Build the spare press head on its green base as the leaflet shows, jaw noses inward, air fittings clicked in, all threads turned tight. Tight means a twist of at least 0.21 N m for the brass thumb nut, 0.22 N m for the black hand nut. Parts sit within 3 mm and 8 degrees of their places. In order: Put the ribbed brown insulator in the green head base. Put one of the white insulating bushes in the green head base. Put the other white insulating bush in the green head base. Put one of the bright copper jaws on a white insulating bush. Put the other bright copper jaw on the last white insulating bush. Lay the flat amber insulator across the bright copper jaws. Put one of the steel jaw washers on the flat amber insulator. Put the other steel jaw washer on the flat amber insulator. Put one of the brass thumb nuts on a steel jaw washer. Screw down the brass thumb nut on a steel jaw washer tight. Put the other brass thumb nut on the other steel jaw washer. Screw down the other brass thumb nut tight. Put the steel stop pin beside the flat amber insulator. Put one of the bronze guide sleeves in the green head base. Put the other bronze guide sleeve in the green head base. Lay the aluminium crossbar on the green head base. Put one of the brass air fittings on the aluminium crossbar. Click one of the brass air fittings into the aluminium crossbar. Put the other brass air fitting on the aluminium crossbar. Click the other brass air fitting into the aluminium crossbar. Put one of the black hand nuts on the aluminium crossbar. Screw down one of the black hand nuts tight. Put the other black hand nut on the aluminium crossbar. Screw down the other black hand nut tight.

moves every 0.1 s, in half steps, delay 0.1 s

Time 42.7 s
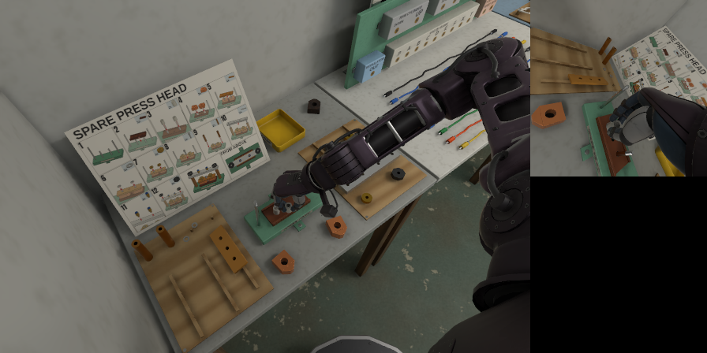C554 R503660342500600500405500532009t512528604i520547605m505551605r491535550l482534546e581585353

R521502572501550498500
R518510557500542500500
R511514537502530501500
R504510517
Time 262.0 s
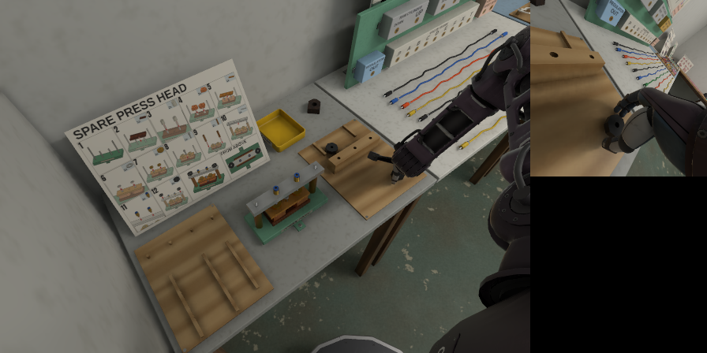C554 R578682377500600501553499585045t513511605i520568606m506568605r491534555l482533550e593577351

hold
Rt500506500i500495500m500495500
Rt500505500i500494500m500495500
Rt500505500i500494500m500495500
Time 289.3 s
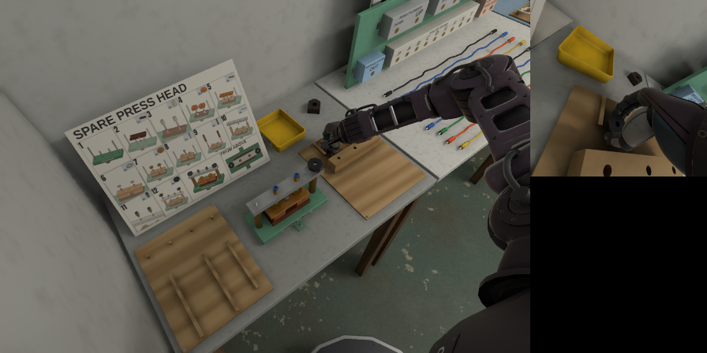C554 R535682402500600500478500598028t513519604i520559605m505560605r492534550l483534545e582591352

R495436493500498500500
R490406484500492500500t500517496r499501498l500501499
R476392470500484500500
R461394452500476500500
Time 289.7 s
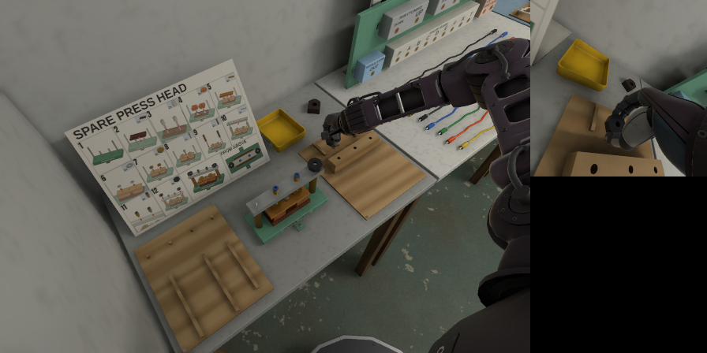C554 R534670401500600500476500597028t513519604i520559605m505560605r492534549l482534544e587583353

R447410435500466500500
R434430420500456500500
R426452410498450499500
R420462405498448499500
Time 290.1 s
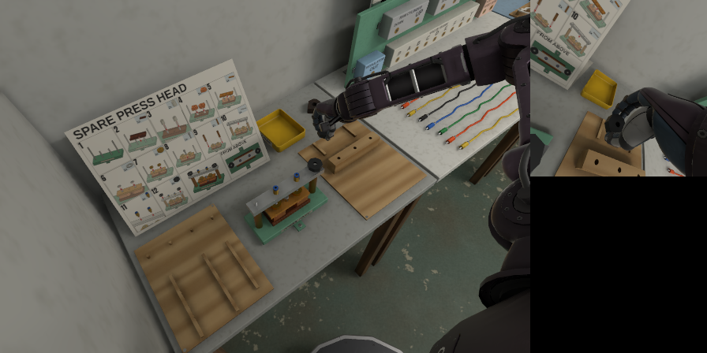C554 R525652389500600501455499589028t513519604i520559605m505560605r491535548l482535543e591573352

R418468401497448500500
R420472402497448500500
R420472402500446500500
R422472406500448500500
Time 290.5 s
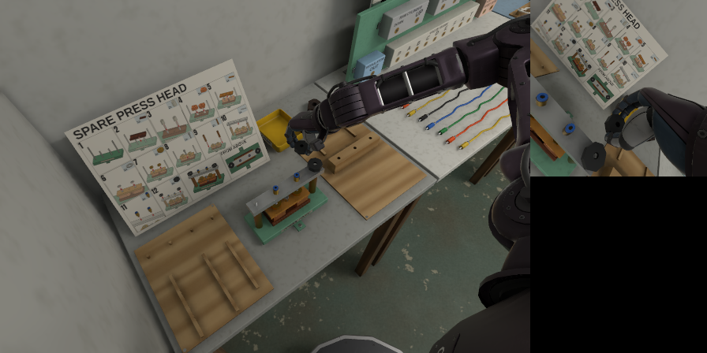C554 R509645369500600500426501567028t513519604i520559605m505560605r491535548l482535543e589575353

R423478408500450500500e453532510
R426484410500452500500e447538508
R433500418500456500500e444540505
R445522431497462500500
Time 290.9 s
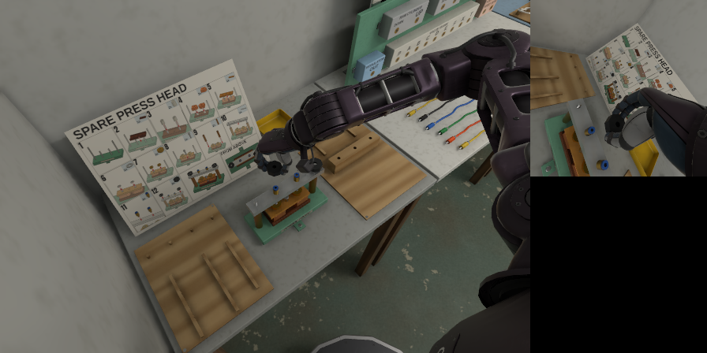C554 R493640351501600501407500537028t513519604i520559605m505560605r491535548l482535543e579583355

R460536451499474502500
R479542472500486500500
R490534487500494500500
R498516496
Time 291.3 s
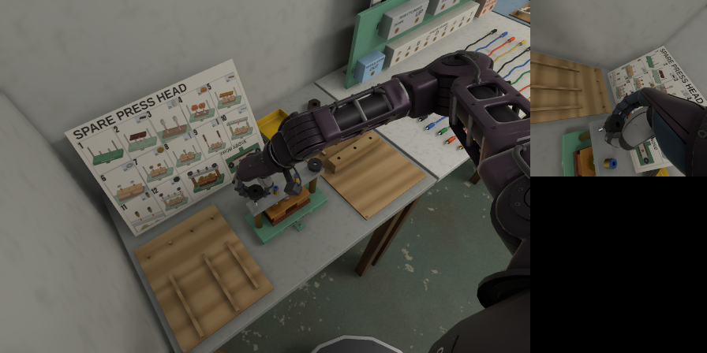C554 R484646341501600500402501518028t513519604i520559605m505560605r491535548l482535543e571591355

R500504497
hold
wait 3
R498502496
R498506496
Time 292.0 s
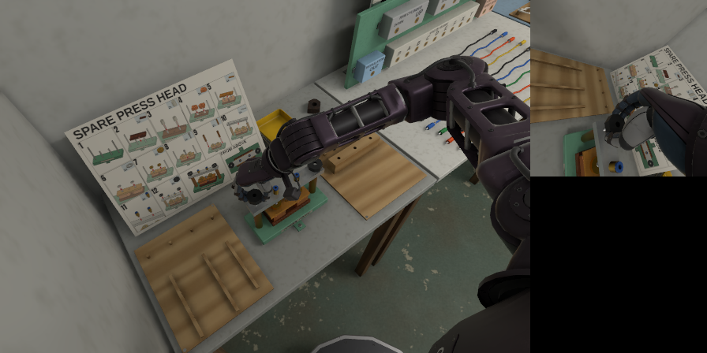C554 R484649340501600500401501517028t513519604i520559605m505560605r491535548l482535543e570592354

R500510497
R501510498
R501510498
R498512499
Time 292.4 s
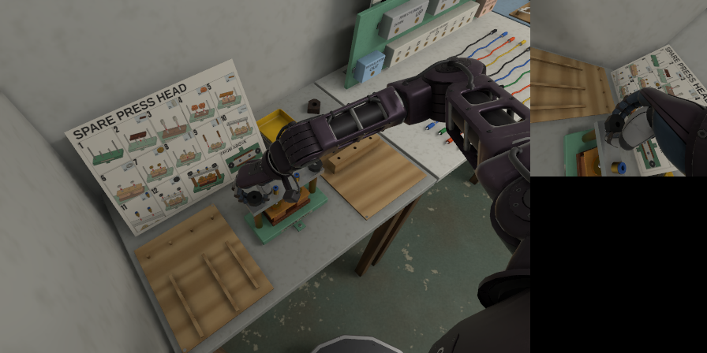C554 R484650340501600500401501517028t513519604i520559605m505560605r491535548l482535543e570593354

R498512499
R500510497
R501508498
hold
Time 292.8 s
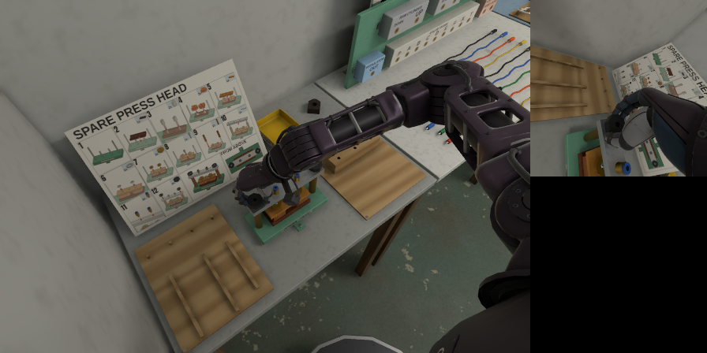C554 R484652340501600500401501517028t513519604i520559605m505559605r491535548l482535543e570594354

R500504500
R498500499
hold
hold
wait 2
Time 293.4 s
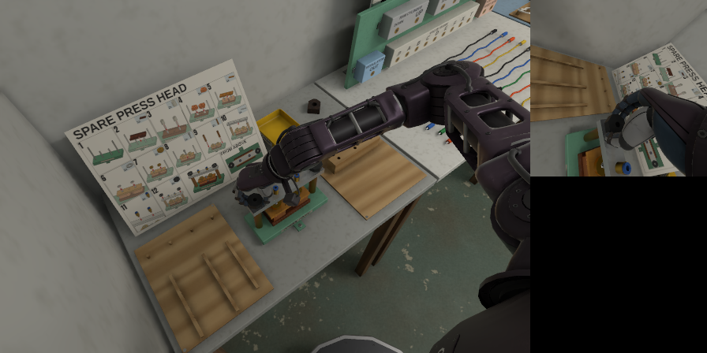C554 R484652340501600500401501517030t513518605i520559605m505560605r491535547l482535543e570594354

hold
Rt500510498i499496499m500495499r500501500
Rt500501500i500499500m500499500r500500499
Rt500498500i500502500m500502500r500499500
Rt500496500i500504500m500504500r500499500
Rt500493500i500508500m500508500r500500501l500500501
Rt500493500i500508500r500501504
Rt500496500i500504500m500504500r500500504l500498504
Rt500499500l500499503
